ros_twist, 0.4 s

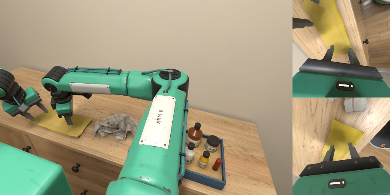R 478 174 63, 17 13 -98, -79 -57 -21, 47. L 442 300 67, 37 -3 -93, -77 55 -33, 48. Base. Camera 71 -267 561, 78 22 -58, 32 -95 7

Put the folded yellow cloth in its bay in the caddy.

right_twist: {linear: {x: 0.068, y: 0.073, z: 0.003}, angular: {x: -0.10, y: 0.39, z: 1.11}}
right_gripper: {position: 0.047}
left_twist: {linear: {x: 0.003, y: -0.075, z: 0.004}, angular: {x: 0.39, y: 0.09, z: -1.05}}
left_gripper: {position: 0.047}
cmd_vel: {linear: {x: 0.000, y: 0.000}, angular: {z: 0.000}}
